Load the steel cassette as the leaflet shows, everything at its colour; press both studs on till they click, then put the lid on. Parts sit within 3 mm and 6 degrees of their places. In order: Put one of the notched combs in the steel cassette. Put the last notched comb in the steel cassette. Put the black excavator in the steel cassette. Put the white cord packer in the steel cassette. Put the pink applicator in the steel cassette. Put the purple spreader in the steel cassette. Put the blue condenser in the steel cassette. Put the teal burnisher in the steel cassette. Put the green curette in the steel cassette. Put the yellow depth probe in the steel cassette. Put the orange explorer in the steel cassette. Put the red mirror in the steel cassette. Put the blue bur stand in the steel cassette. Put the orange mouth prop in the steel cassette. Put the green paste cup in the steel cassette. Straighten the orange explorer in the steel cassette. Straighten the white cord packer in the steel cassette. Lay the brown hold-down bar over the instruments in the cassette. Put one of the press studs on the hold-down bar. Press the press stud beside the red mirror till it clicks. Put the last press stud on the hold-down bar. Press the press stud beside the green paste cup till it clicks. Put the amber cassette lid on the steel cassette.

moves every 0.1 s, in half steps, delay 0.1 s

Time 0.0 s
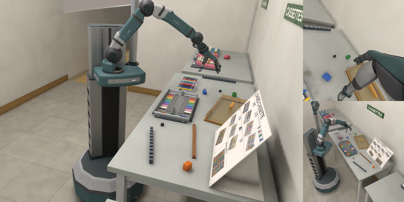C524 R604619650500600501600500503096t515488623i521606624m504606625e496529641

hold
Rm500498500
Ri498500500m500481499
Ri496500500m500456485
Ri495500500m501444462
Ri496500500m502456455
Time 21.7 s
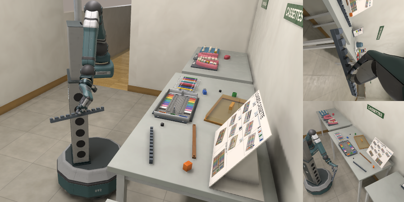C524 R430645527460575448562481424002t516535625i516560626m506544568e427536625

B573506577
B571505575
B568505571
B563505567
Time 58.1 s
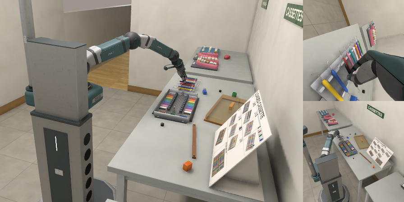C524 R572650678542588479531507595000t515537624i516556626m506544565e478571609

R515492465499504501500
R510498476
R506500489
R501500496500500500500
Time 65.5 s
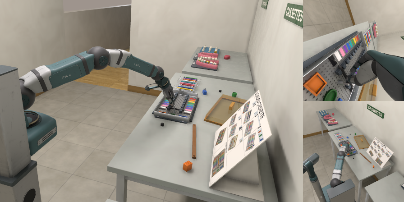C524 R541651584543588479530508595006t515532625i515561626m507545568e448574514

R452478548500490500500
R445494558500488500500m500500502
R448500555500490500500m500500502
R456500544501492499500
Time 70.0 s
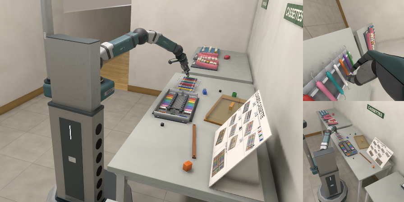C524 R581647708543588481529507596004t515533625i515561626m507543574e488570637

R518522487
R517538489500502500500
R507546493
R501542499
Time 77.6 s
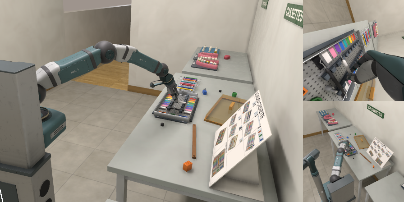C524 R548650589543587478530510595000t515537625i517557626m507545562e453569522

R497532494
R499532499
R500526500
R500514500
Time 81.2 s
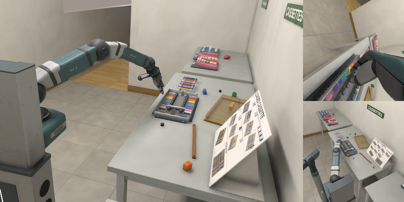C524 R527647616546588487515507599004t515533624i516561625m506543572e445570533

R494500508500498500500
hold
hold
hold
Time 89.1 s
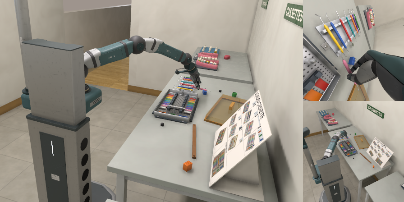C524 R588647641539588472544509590000t515537624i516557625m507545562e485573589

R499500501 B430499522
B428498522
B429498523
B430498522
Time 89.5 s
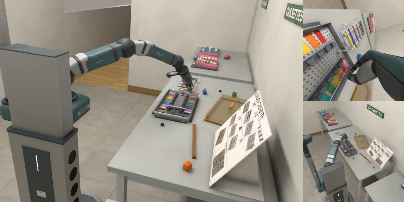C524 R572647625541588475538509592000t515537624i516557625m507545562e473573567

B434499519
B438499518
R501500499 B444499517
B451499516
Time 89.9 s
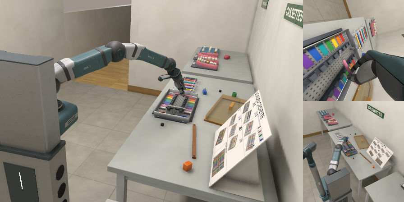C524 R558647608542588477532509594000t515537624i516557625m507545562e463573544

B460499512
B470500509
B480500505
B490500503
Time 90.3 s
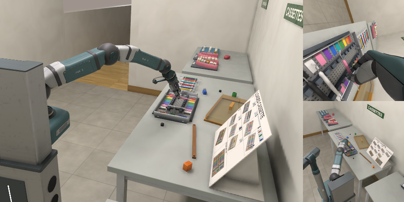C524 R551647597543588479529509595000t515537624i516557625m507545562e457573529

hold
hold
R501500501
hold
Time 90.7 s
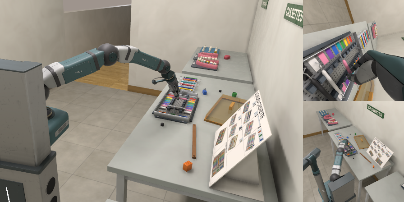C524 R550648597543588479529509595000t515537624i516557625m507545562e456573527

hold
hold
R496508493
R494518486
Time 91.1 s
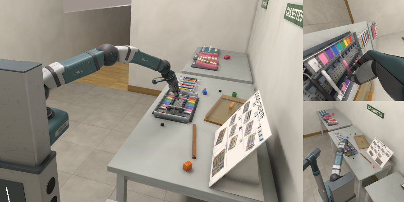C524 R550647597543588479529509595000t515537624i516557625m507545562e456573527

R493520482497500500500
R494520483t502507498i501493498
R496526490
R500532497
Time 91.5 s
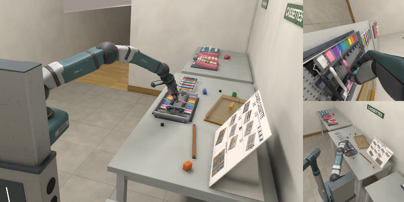C524 R549652594543588478529510595000t515537624i516557625m507545562e456571526

R500532500
R500526500
R500514500
hold
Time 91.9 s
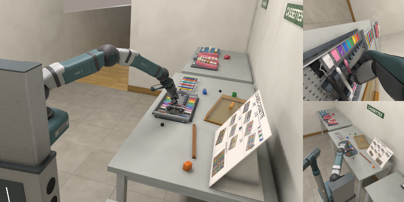C524 R549658594543588478529510595000t516537624i516557625m507545562e456574527

R500500500
hold
hold
R500496500
R500494500t501505498i501495498
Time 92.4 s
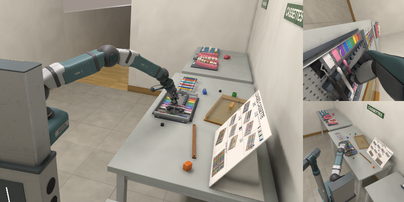C524 R549658594543588478529510595000t516537624i516557625m507545562e457574527

Rt500502500i500498500
Rt500499500i500501500
Rt500498500i500503500
hold
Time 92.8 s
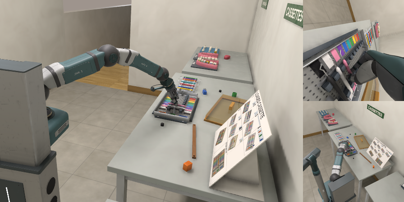C524 R549657594543588478529510595000t516536624i516558626m507545562e456574527

Rt500499500i500501500
Rt500499500m500500502
Rt500499500
R500498503t500499500m500500505
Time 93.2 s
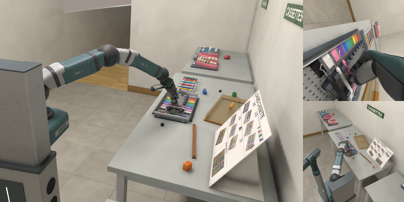C524 R549657594543588478529510595003t516534624i516560626m507545563e456574527

Ri499500500m500499508
R500496503
R501492501m499500504
R500488503m499500502
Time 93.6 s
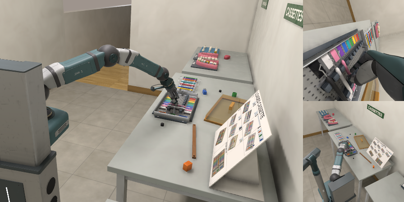C524 R549657594543588478529510595003t516534624i516560626m507544570e456574527

R500476503500500500500m500500502
R497464506m500500502
R480458520500496500500m500500502
R461462543500492500500
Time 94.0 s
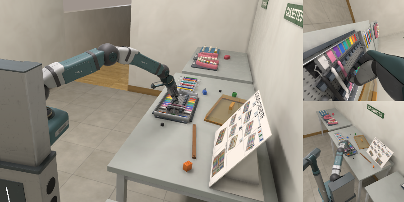C524 R549652595543588478529510595003t516534624i515560626m506544573e456572527

R439476564501488499500m500500501
R429490577503486500500
R422500584503486500500
R422500584503486500500
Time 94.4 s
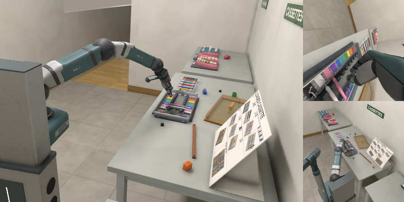C524 R538647607545588482521509597003t516534624i515560626m506544574e450568531

R425500578503486500500
R434500569501488501500
R449500554500490500500
R465502538500492500500
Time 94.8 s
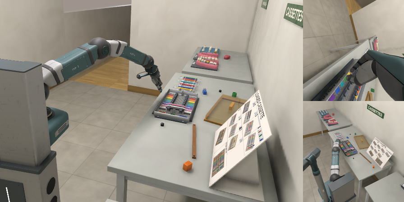C524 R524647623546588488512507599003t516534624i515560626m506544574e444569537

R482500521
R493500507
hold
hold
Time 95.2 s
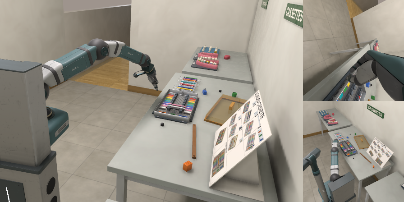C524 R519647628546588489508508599003t516534624i515560626m506544574e443571539

B502500499
B507500498
B515500497
B524500495
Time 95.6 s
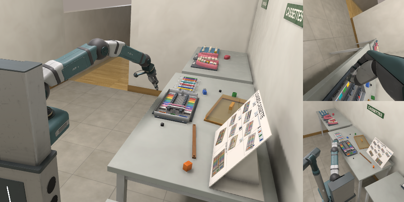C524 R520647629546588490509507599003t516534624i515560626m506544574e443571540

B532500493
B540500491
B546500489
B553499487
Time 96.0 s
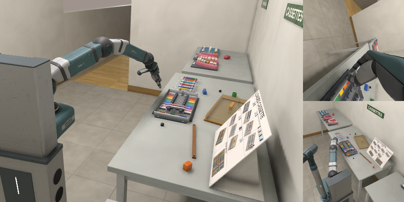C524 R526647641546588489511507599003t516534624i515560626m506544574e447571551

B558499486
B563499487
B567499487
B571499485
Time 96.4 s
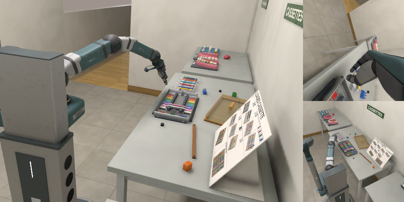C524 R538647659546588487514507599003t516534624i515560626m506544574e455571572

B573499484
B574499484
B574499483
B574499484
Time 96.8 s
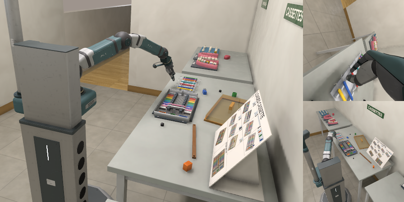C524 R553647682545588485519507598003t516534624i515560626m506544574e466571599

B573499484
B570499485
B566499485
B561499486
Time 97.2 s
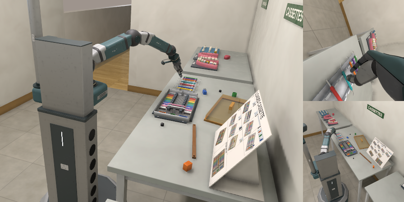C524 R569647704544588482524508597003t516534624i515560626m506544574e478571625

B556499488
B551499489
B545499491
B537499493
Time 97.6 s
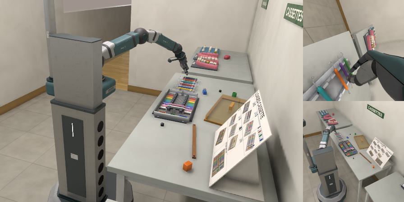C524 R582647719543588481527508596003t516534624i515560626m506544574e489571645

B529500495
B521500496
B513500497
hold
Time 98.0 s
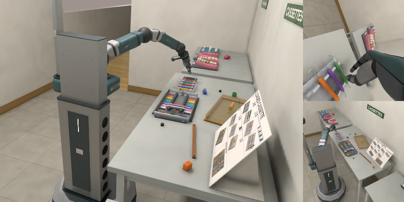C524 R588647728543588480529508596003t516534624i515560626m506544574e495571656

hold
hold
hold
hold
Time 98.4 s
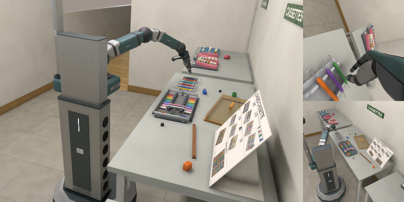C524 R589647728543588480529507595003t516534624i515560626m506544574e495571657

hold
R500500497
R499504484
R499508470499502499500
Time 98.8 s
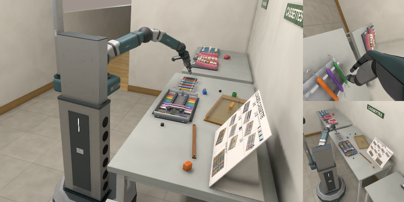C524 R589647727543588480529508595003t516534624i515560626m506544574e495571657

R500508463
R498510465499502499500
R500506477
hold
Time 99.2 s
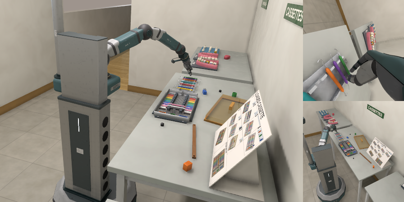C524 R588649720544587479530508595003t516534624i515560626m506544574e495566654

hold
hold
R500512500
R500524500
R500532500
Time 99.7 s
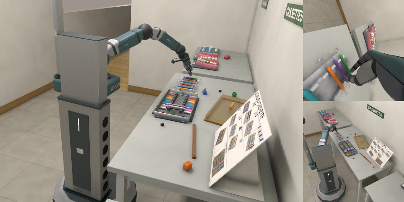C524 R588650720544587479530508595003t516534624i515560626m506544574e495566654

R500534500
R500530500
R500522500
hold
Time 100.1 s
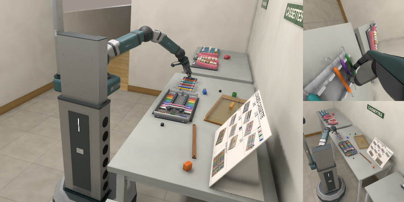C524 R588657720544587479530508595003t516534624i515560626m506544574e496569655

hold
R499500501i500501500
Rt500504500i501494500
hold
Rt500504500
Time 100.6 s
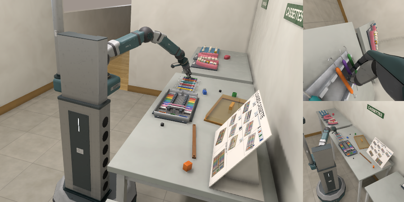C524 R588658720544587479530508595003t516534624i516560626m506544574e496570655

Rt500501500
Rt500505498i501493497m500500499
Rt500508497i501491496m500500497
Ri501492497
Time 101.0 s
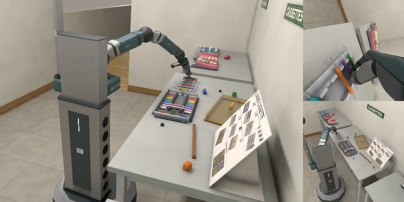C524 R588658720544587479530508595000t515535625i516556626m506544574e496570655

Rt501510497i502492497m500500497
Rm500500497
Rt501509498m500500497
Rt501508498m500500497
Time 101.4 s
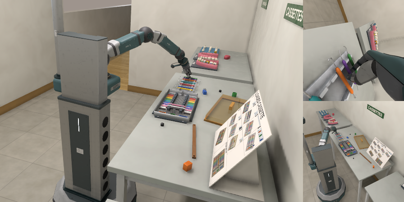C524 R588658720544587479530508595000t515536624i517556625m506544570e496570655

R500490500
R500476500m500500497
R507458490500502500500
R521446476500506500500
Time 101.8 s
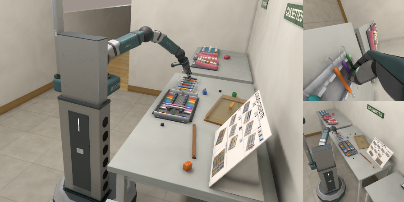C524 R588656720544587479530508595000t515536624i517556625m506544567e496568654

R539452455499510501500m500500497
R558476433499512501500
R568494423500514500500
R566500425500514500500
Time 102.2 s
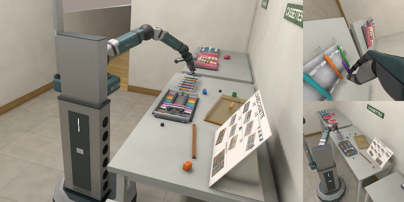C524 R595647711542588476536509593000t515536624i517556625m506544564e498566650

R556500438500512500500
R541500453499508499500
R525500472
R511498486500502500500
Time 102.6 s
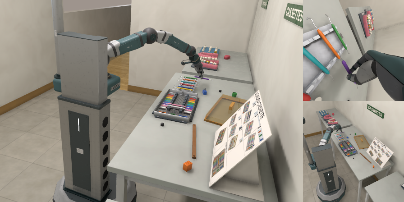C524 R607647698540588472543509590000t515536624i517556625m506544563e503570645

Rt502509498i500491498m500501499
R500500500500500500500
hold
B498500501
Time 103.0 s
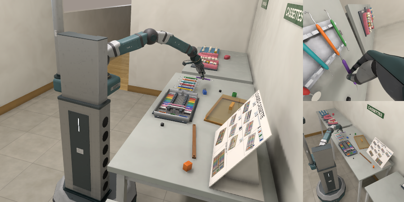C524 R608647696539587472544509589000t516537625i516557626m506545562e503570644

B493500502
B484500503
B475500505
B467500506
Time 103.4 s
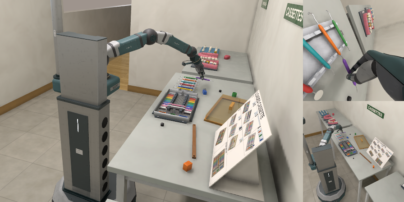C524 R607648695540587472544509589000t516537625i516557626m506545562e502570642

B459500508
B452500509
B446499511
B440499512
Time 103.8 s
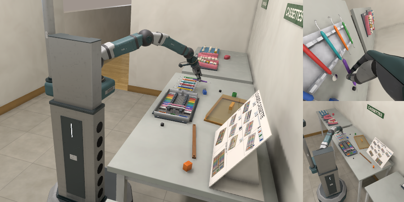C524 R599647683540587473542509590000t516537625i516557626m506545562e495570628

B435499512
B431499512
B429499513
B427499513
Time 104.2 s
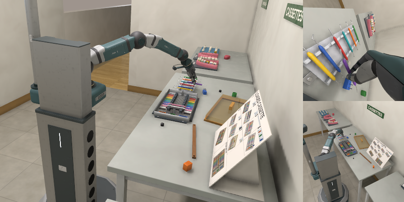C524 R585647665541587474539509592000t516537625i516556626m506545562e484570606

B427499513
B427499514
B428499514
B429499513
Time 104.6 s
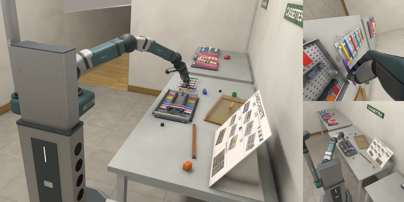C524 R571647643542587476535509593000t516537625i516556626m506545562e473570580

B433499512
B438499511
B443499510
B449500509
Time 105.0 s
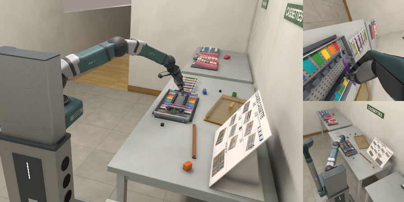C524 R559647622543587478531509595000t516537625i516556626m506545562e463570556

B456500508
B463500508
Rt500508497 B471500507
B480500504
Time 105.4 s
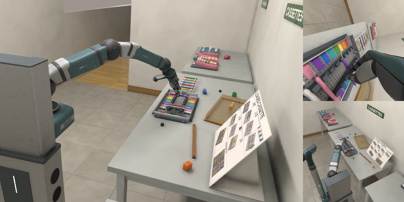C524 R552647607544587479529509595000t516537625i516556626m506545562e457570539

B488500502
hold
hold
hold
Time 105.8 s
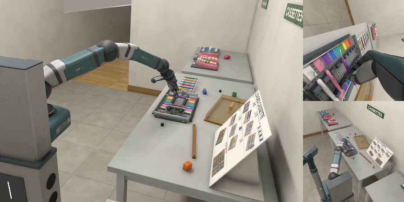C524 R549647602544587479528509596000t516536624i516556626m506545562e455570533

hold
hold
R503510494
R507520490500502500500
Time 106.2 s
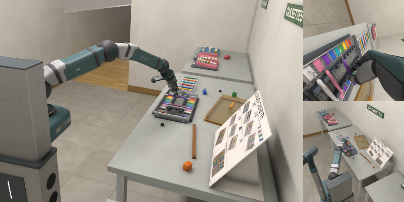C524 R549647602544587479528509596000t516536624i516556626m506545562e455570533

R507522487
R506522489501502499500
R504526493
R503532497
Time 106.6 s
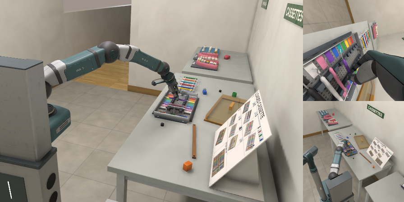C524 R551651600544587479529509595000t516536624i516556626m506545562e456572533

R501530499
R500526500
hold
R500506500
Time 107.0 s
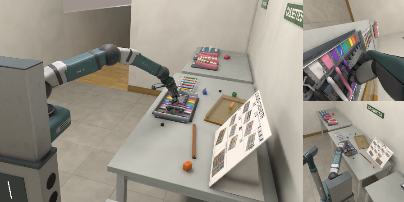C524 R551658600544587479530508595000t515536624i516556626m506545562e457575533

R500502500
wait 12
R500498500
R500494500t502506498i501493497
R500494500t500502499i500498499
